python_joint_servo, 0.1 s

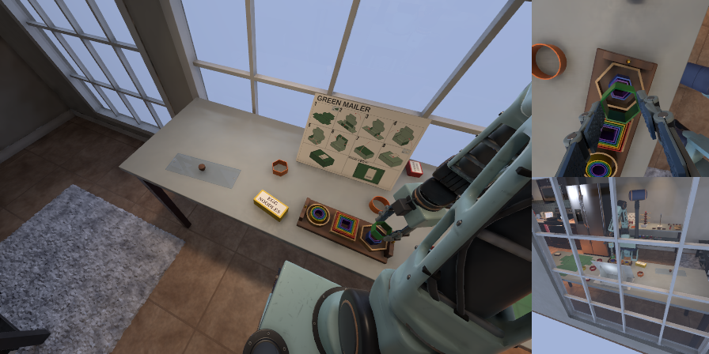R joints -16 17 -35 137 20 31 26, 336 -85 129, 0 1 -100, -87 -49 0, 49. Torso joints 385. Base. Camera -15 165 710, 52 24 -82, 41 -91 0
arm.servo_j([-0.281, 0.299, -0.605, 2.393, 0.348, 0.533, 0.457])
arm.gripper.move(0.049)
torso.move(0.385)
base.move(0.000, 0.000, 0.000)

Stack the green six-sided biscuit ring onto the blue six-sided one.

arm.servo_j([-0.246, 0.325, -0.582, 2.391, 0.377, 0.514, 0.411])
arm.gripper.move(0.039)
